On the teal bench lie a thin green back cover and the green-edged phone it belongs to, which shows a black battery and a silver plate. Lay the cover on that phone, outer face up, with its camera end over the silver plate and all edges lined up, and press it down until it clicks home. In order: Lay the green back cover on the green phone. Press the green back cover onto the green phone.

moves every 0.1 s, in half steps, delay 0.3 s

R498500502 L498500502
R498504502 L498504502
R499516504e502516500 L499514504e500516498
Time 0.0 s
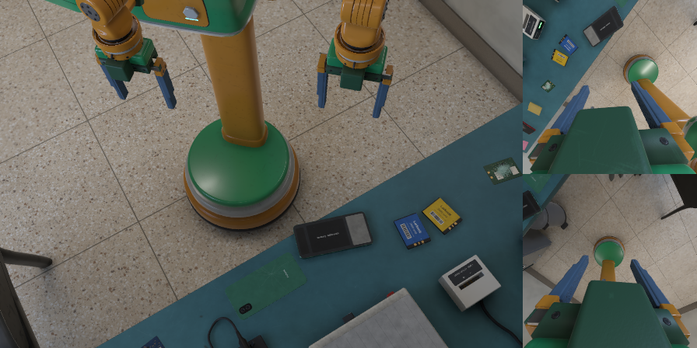C564 R438687380501600500403500526080e397637410 L524687370499600501403499526080e537635419

R499530504e502532500 L499530504e500532500
R498542502e502544498 L498542502e500542498
R498554502e499548496 L498552502e504548497
R498550502e500546498 L498550502e502546500
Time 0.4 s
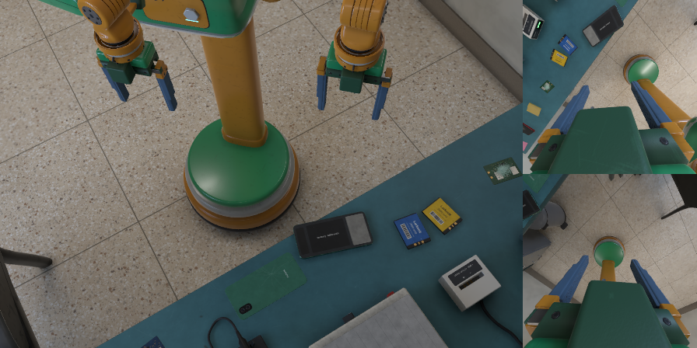C564 R438690380501600501403500526080e397638410 L524690370499600501403499526080e537636419

R498544502e500542500 L498544502e500544500
R499540504e502542500 L498540502e500542498
R499538504e502542500 L499536504e500542498
R498540502e502542500 L498538502e500540498
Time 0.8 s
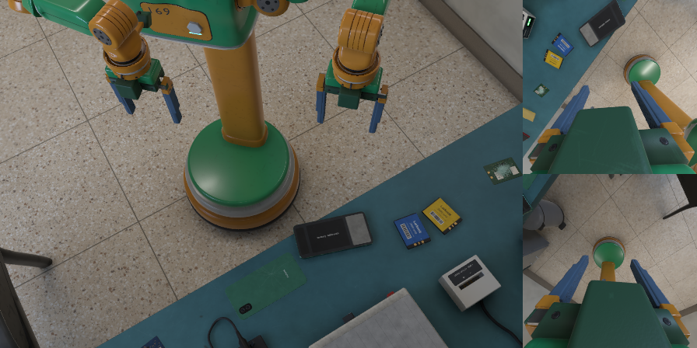C564 R438700380501600501403500526080e397648409 L524700370499600501403499526080e537646419

R498542502e502542500 L498542502e500542498
R498540502e502542500 L498540502e500540498
R498532502e504540501 L498532502e498538498
R498518502e506528501 L498518502e496528499
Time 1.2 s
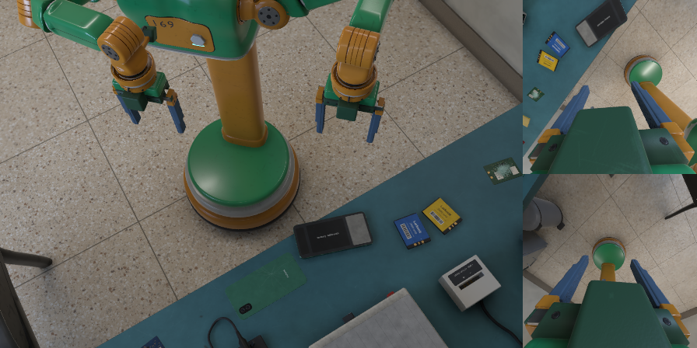C564 R438709380501600501403500526080e397656409 L524709370499600501403499526080e537655419

hold
hold
hold
hold
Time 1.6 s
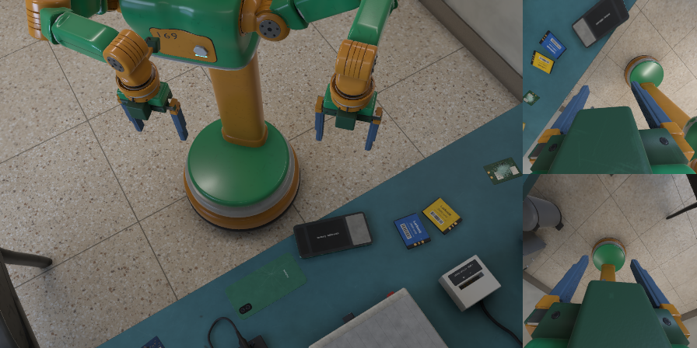C564 R438714380501600501403500526080e397664410 L524715370499600501403499526080e537663419

hold
L498522498492504501500
L494544489481510505500
L484560468465518510500
L471568448454526516500e536564532
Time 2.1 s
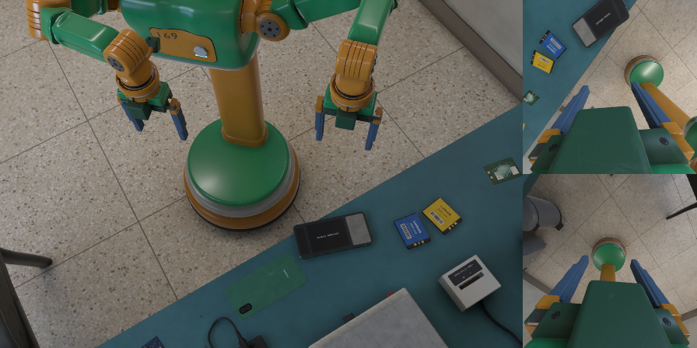C564 R438714380501600501403500526080e397664410 L524715370499600501403499526080e537663419

L453562427449534521500e524552520
L443548414451538523500
L437532407463538519500
R498502502 L439520407476536512500
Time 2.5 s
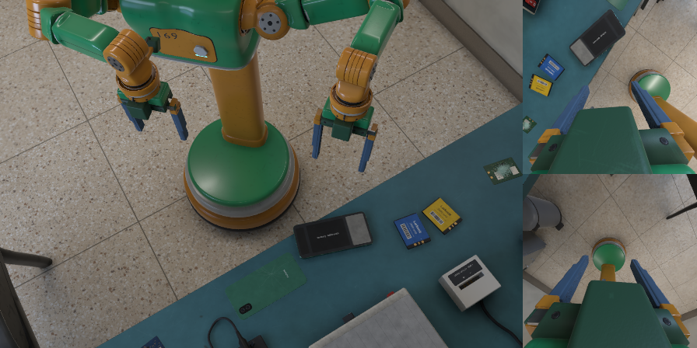C564 R438714380501600501403500526080e397664410 L520727363490597478407499538080e544674424

L444516408489534506500
L447514414494530503500e446612387
L443514414498530502500e420570390
L441514415498532498500e405530399
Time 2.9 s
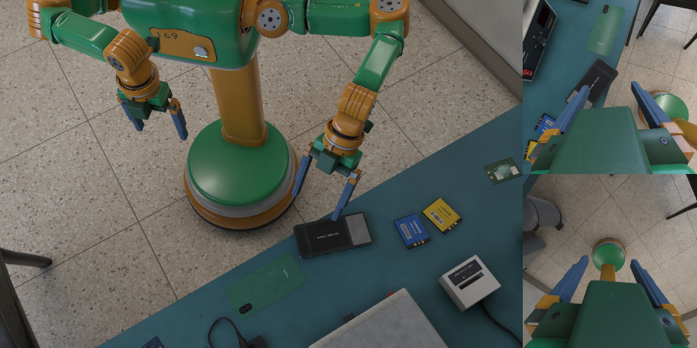C564 R438714380501600500403500526080e397664410 L508735344468586460422500562080e546688416

L447522426498528498500e409504418
L457528440498522498500
L473526458498514500500
L484522478
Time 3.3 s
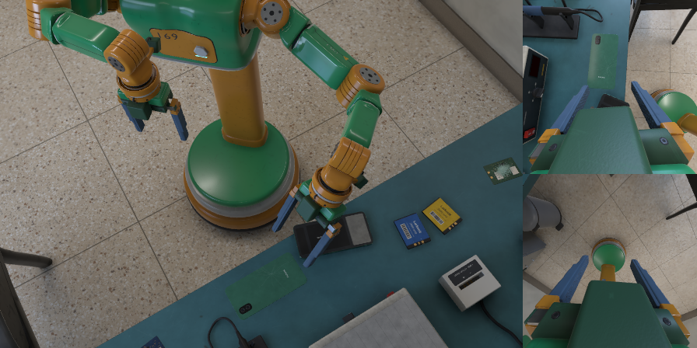C564 R438714380500600500403500526080e397664410 L496739325457585469440499580080e530705391

L495516493498500498500
hold
hold
hold
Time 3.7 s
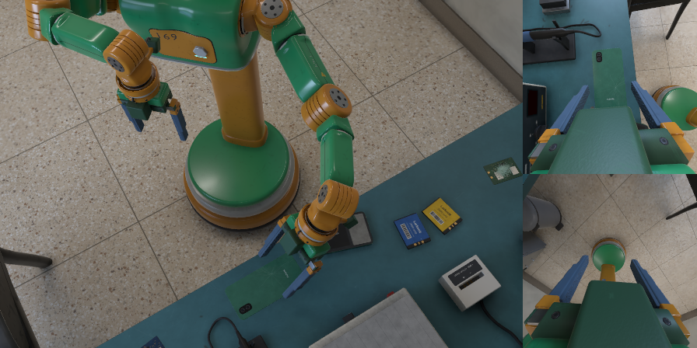C564 R438714380501600501403500526080e397664410 L489744315454585474450499587080e516702382

hold
hold
hold
hold
hold
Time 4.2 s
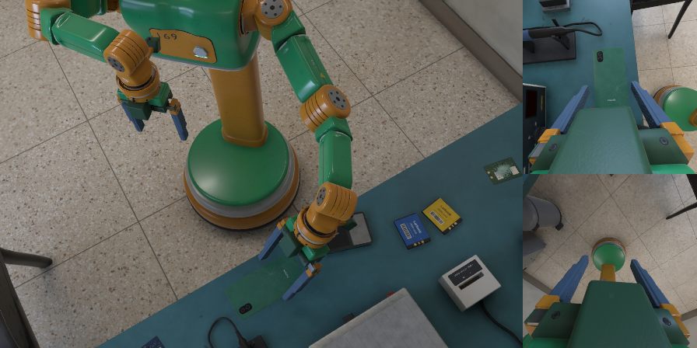C564 R438714380501600501403500526080e397664410 L489745315454585473450500586080e515702382

L497498507
hold
L497498507
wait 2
L499500504
L499506504
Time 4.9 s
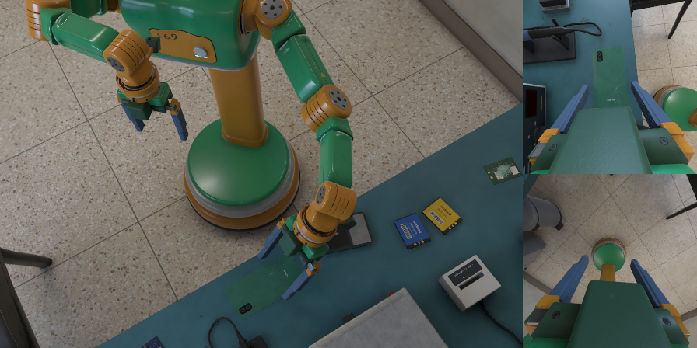C564 R438714380501600501403500526080e397664410 L489745315454585473450500586080e516703382

L498512502
L498516502
L498516502500502500500
L499516504
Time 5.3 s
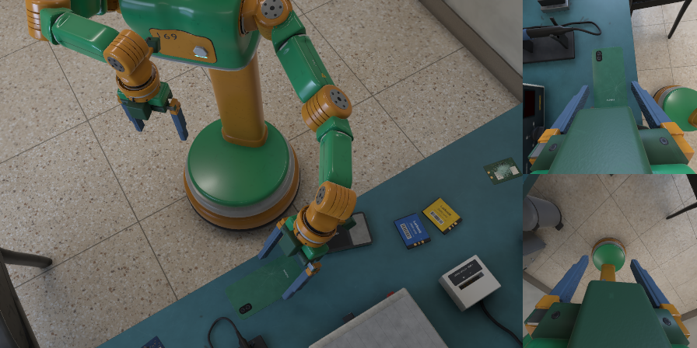C564 R438714380501600501403500526080e397664410 L489746315454585473450500586080e516703382

L499514504
L499508504
L498504502
hold
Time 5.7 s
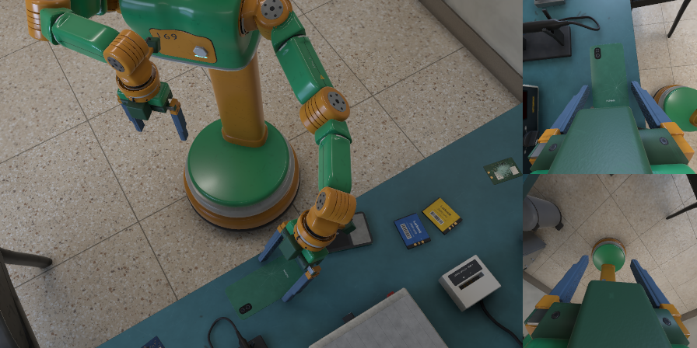C564 R438714380501600501403500526080e397664410 L489750315454585474450500587080e515704382

hold
hold
L498502502500500498492
hold
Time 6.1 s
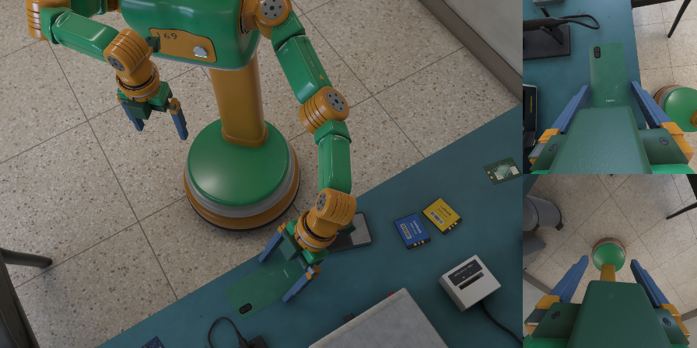C564 R438714380501600501403500526080e397664410 L489751315454585474450499587080e515704382

hold
L500502502498500500492
hold
L498502502500500498492
hold
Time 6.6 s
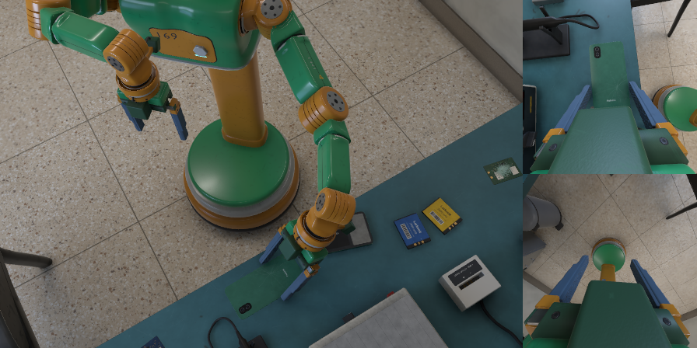C564 R438714380501600501403500526080e397664410 L489751315454585474450499587072e515704382

hold
L503484504
L505466505498496500500
L508462513498476500500
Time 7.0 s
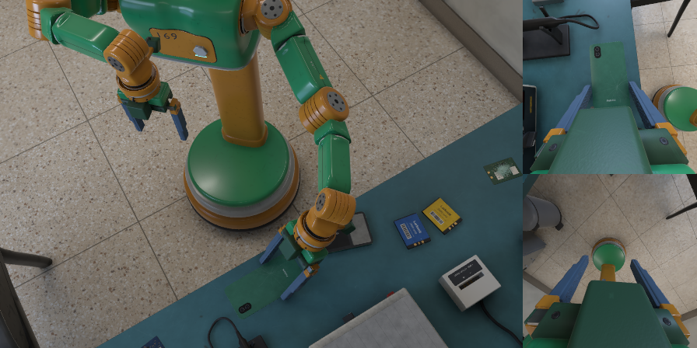C564 R438714380501600501403500526080e397664410 L489751315454585474450500587071e515704382

L512468522500456500500
L515478530500442502500
L518484531500428502500
L520488533500418502500
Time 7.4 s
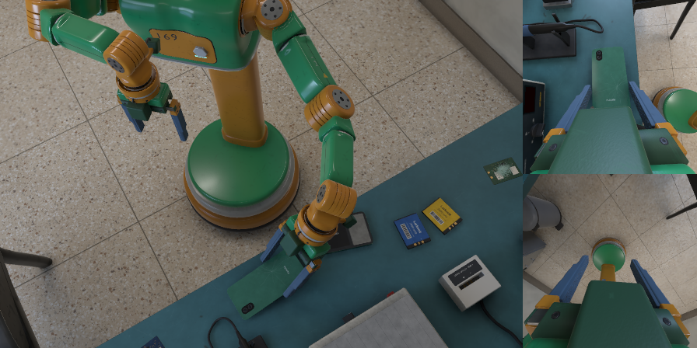C564 R438715380501600501403500526080e397664410 L490745316457585470444501583071e519705384

L520492533500414502500
L522496533500412502500
L525496530500412502500
L527498528500410502500
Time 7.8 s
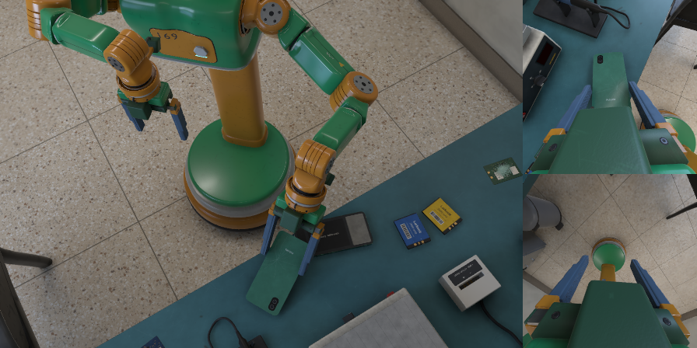C564 R438714380501600501403500526080e397664410 L494741322477585452411501545071e530708393

L518498519500438502500
hold
hold
L500500502500502500517
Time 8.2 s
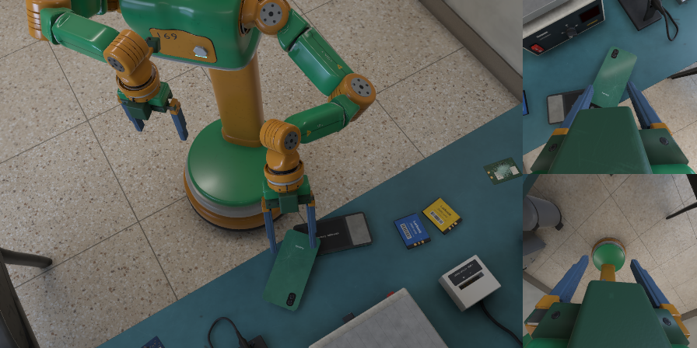C564 R438714380501600501403500526080e397664410 L499741328510585448402500481063e528709391

L496500499504510501500
L493502493511522502500
L492506489519534503500
L494508489523544502500
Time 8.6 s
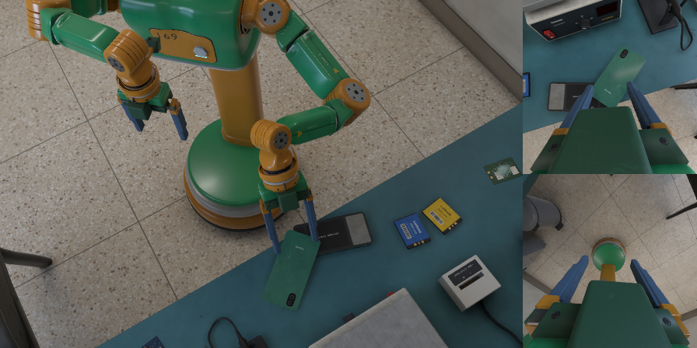C564 R438714380501600501403500526080e397664410 L500741329515585449404500472063e526710390

L492508487526550500500
L491508485528554497500
L491508483524548496500
L493506481517540495500
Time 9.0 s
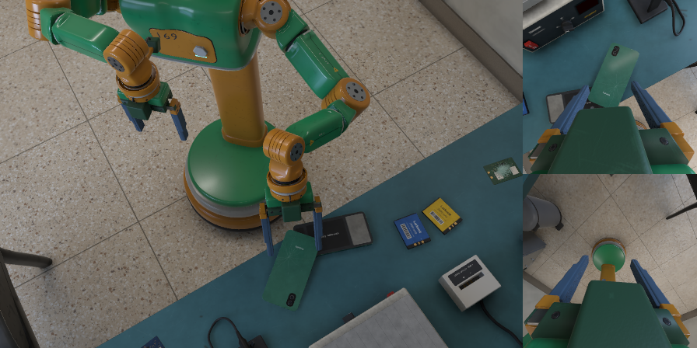C564 R438714380501600501403500526080e397664410 L499742326502591458400500494080e526708389

L495504485511528494500
L498504488507518495500
L499502494
hold
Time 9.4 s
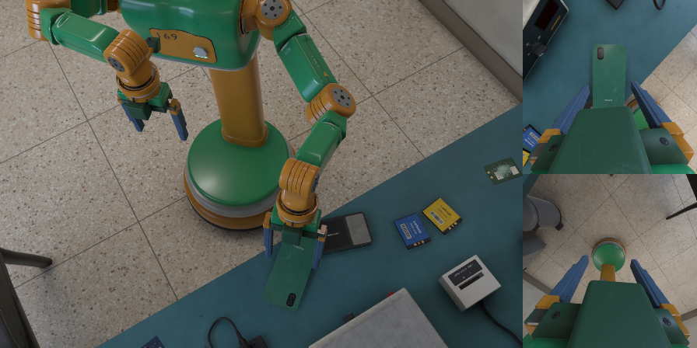C564 R438714380501600501403500526080e397664410 L497744322492597477404499529080e517703382

hold
hold
hold
hold
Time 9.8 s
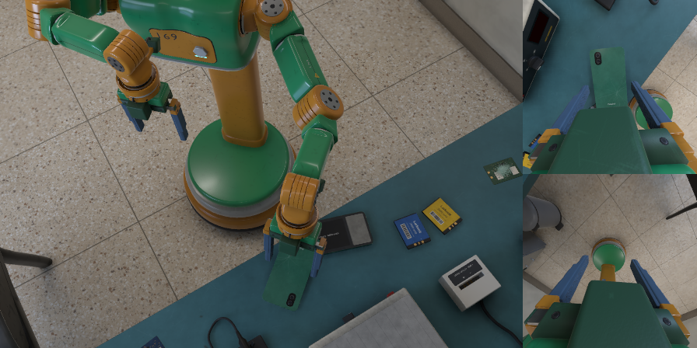C564 R438714380501600501403500526080e397664410 L497745320492598481407500537080e512700380

hold
L498506502504500497500
L498512502507500495500
L498516500507500495500
L498516502506500497500
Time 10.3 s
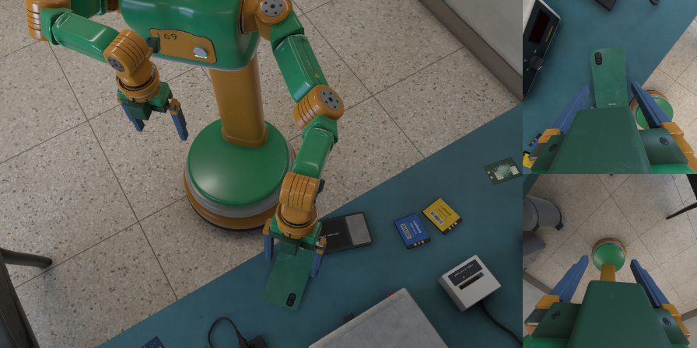C564 R438714380501600501403500526080e397664410 L497745320493598481407500537080e512700380

L499516504504500497500
L499512504
L498508502
hold
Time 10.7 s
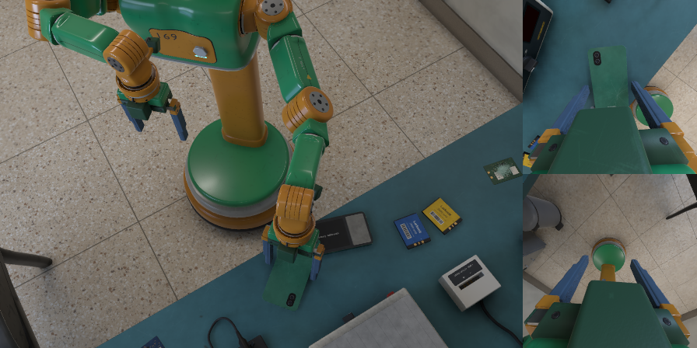C564 R438714380501600501403500526080e397664410 L497749320495599486407501537080e507698378

L499500504
hold
L501500504500500500492
hold
L499500504500500500492
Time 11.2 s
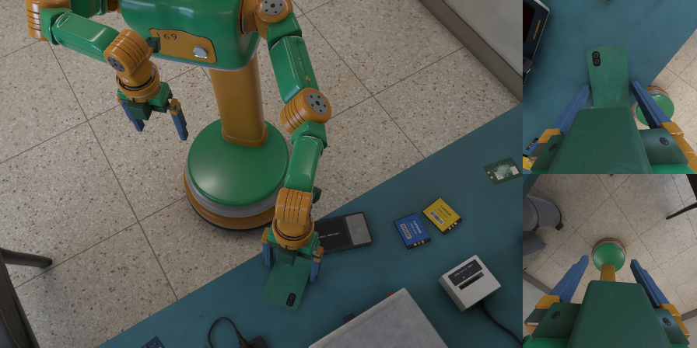C564 R438714380501600501403500526080e397664410 L497750320496599486407501537080e506699378

hold
L499498504500500500492
hold
hold
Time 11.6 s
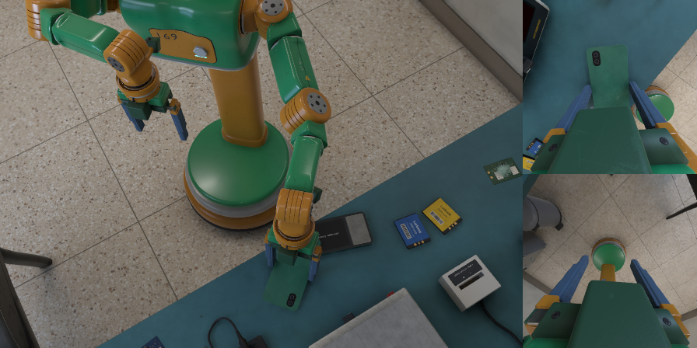C564 R438714380501600501403500526080e397664410 L497751320496599486407501537071e506699378

hold
L499480506
L504460510498494500500
L511456514498470500500
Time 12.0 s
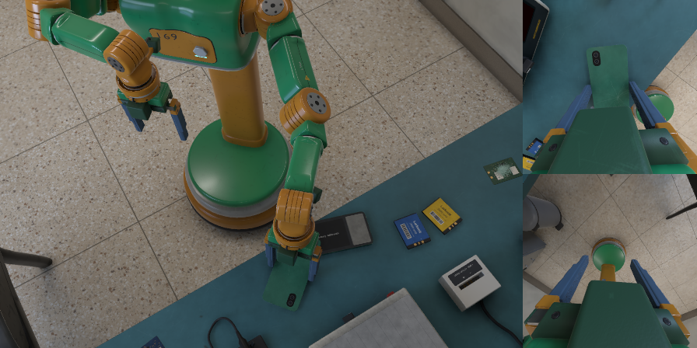C564 R438714380501600501403500526080e397664410 L497751320496599487407501537071e506699378

L518464519498444500500
L522476525498426500500
L527486528498418502500
L531494529498414502500
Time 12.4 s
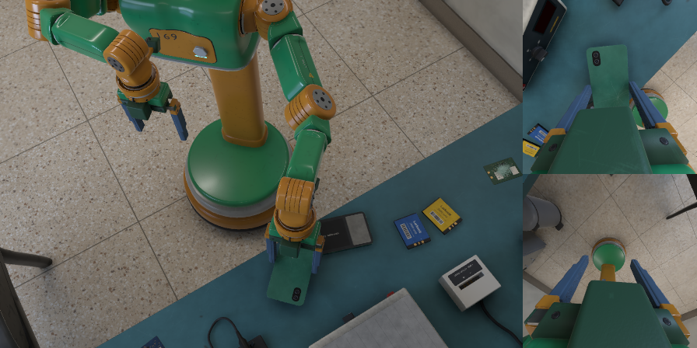C564 R438714380501600501403500526080e397664410 L499743321498599485403501523071e508697378

L534496531498412500500
L536498530498410498500e515504507
L536500532498410498500e519492507
L538502532498412500500e524482508
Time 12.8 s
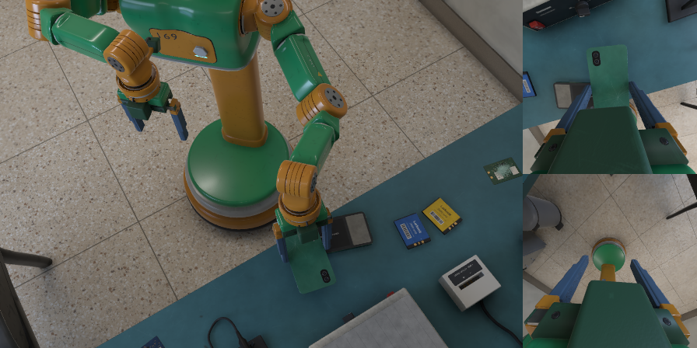C564 R438714380501600501403500526080e397664410 L505740326507598484407500463071e514700381

L538506532498412500500e522480508
L538508532500412498500e515480507
L538510532500414498500e511488506
L533512529500424498500e507496505
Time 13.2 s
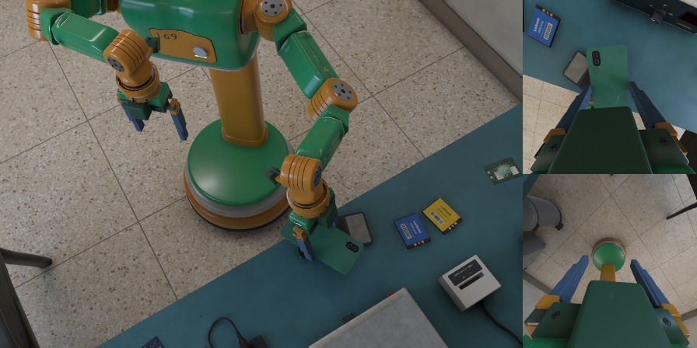C564 R438714380501600501403500526080e397664410 L513741332517598490449500414071e519699383

L526514524500438498500e505498503
L517516517500460498500e503508504
L508516511498482498500e505512503
L503510508500494498500e502504502
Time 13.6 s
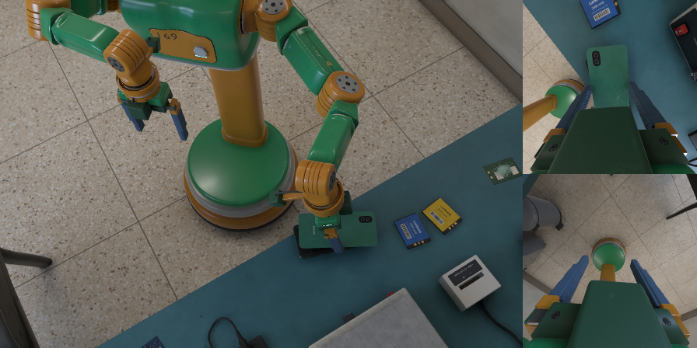C564 R438714380501600501403500526080e397664410 L521743337520598502506501400071e522697384

L501502504500498500500e498500498
Le498500500
hold
hold
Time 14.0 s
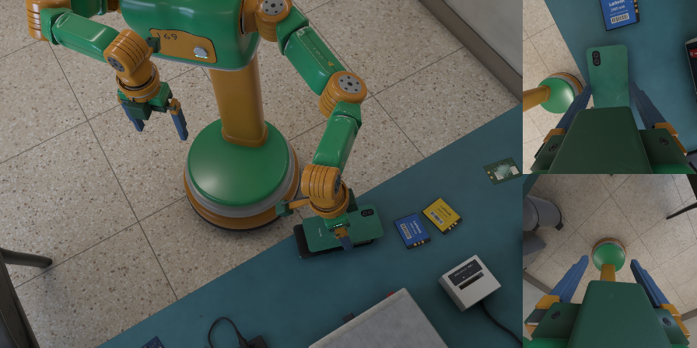C564 R438714380501600501403500526080e397664410 L523746339521598505520500402071e523698385

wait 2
L490502500
L481504497500500502500
L479506495
L481508495
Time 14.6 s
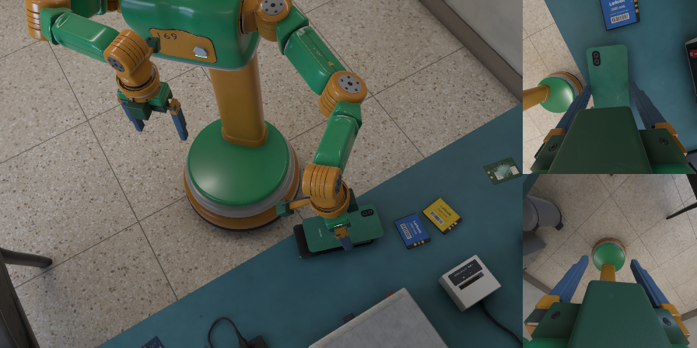C564 R438714380501600501403500526080e397664410 L523746339521598504520500402071e523698385

L486508498500502502500
L492508499
L496508501
L498508502
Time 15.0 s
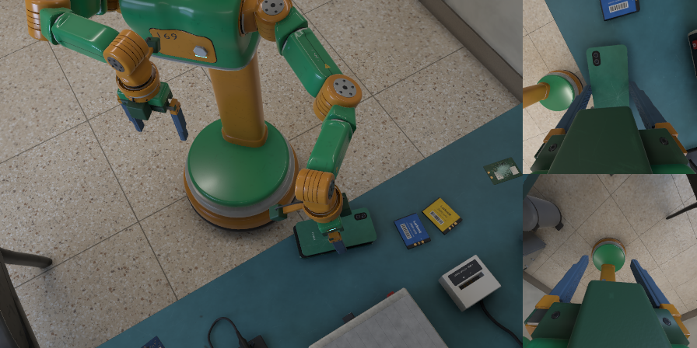C564 R438714380501600501403500526080e397664410 L520748338520598505520501402071e520698384

hold
L499502504500500500510
L499502504500500500507
hold
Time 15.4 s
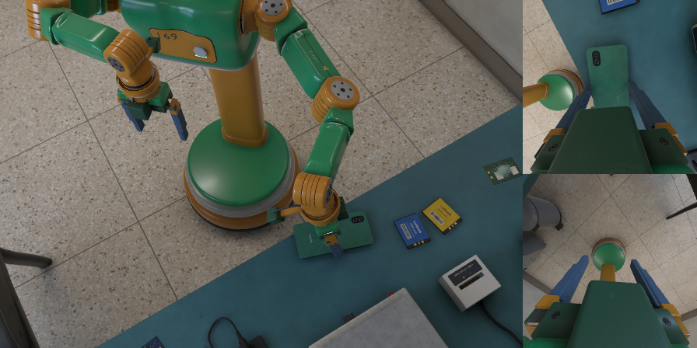C564 R438714380501600501403500526080e397664410 L519750337519598505519501402071e520699383

hold
L499500504
L499492504
L499486504
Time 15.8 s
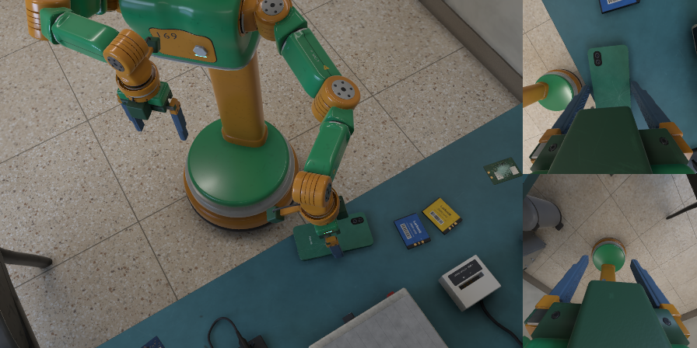C564 R438714380501600501403500526080e397664410 L519750337519598504519500402078e520699384

hold
hold
L498498502
hold
hold
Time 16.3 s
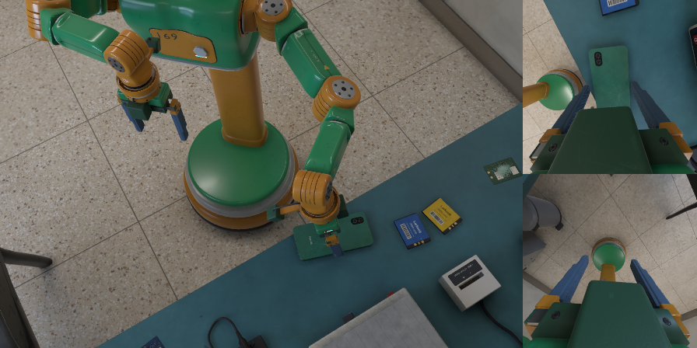C564 R438714380501600501403500526080e397664410 L519748337519598504519501402078e520698383

L498498500500500500468
L498500498
L496504501
L498510502
